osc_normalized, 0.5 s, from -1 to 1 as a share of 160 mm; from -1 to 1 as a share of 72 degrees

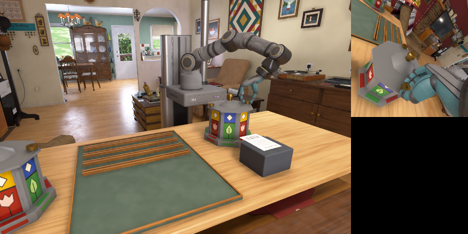R 510 37 162, 1 0 -100, -70 -71 -1, 17, tips 15 25 104, 20 54 105, 5 54 104. Base. Camera 1178 -589 381, -87 38 -32, 40 92 -2

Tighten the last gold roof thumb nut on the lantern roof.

[0.001, 0.003, -0.003, 0.002, -0.003, -0.132, 0.39, 0.005, -0.065, 0.015, -0.003, 0.048, 0.008, 0.000, 0.049, 0.012, 0.000, 0.000, 0.000]
